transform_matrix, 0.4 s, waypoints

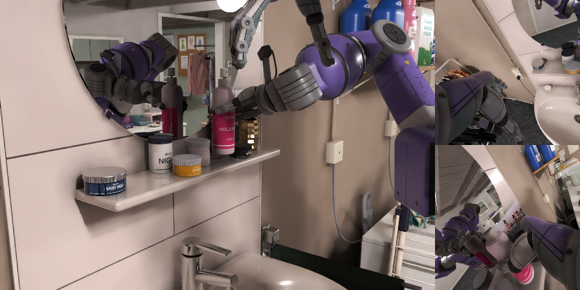R 438 -426 1328, 79 -49 -37, -53 -85 0, 43, tips 15 15 124, 21 72 125, 4 73 125, -12 71 122. L 418 -41 1437, 0 0 -100, -100 0 0, 96, tips 15 12 123, 21 -106 124, 4 -106 125, -13 -107 122. Camera 574 512 1436, -12 -97 -20, -99 13 -1
right matrix: 0.311 -0.529 0.789 0.438 -0.191 -0.848 -0.494 -0.426 0.931 0.003 -0.365 1.328; gripper: 0.043; thumb: 0.015 0.015 0.124; index: 0.021 0.072 0.125; middle: 0.004 0.073 0.125; ring: -0.012 0.071 0.122
left matrix: 0.003 -1.000 -0.002 0.418 -1.000 -0.003 -0.002 -0.041 0.002 0.002 -1.000 1.437; gripper: 0.096; thumb: 0.015 0.012 0.123; index: 0.021 -0.106 0.124; middle: 0.004 -0.106 0.125; ring: -0.013 -0.107 0.122

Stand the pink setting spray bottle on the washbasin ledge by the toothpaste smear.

right matrix: 0.310 -0.529 0.790 0.438 -0.190 -0.849 -0.493 -0.426 0.932 0.003 -0.363 1.336; gripper: 0.028; thumb: 0.017 0.039 0.120; index: 0.021 0.060 0.123; middle: 0.004 0.066 0.124; ring: -0.013 0.068 0.121
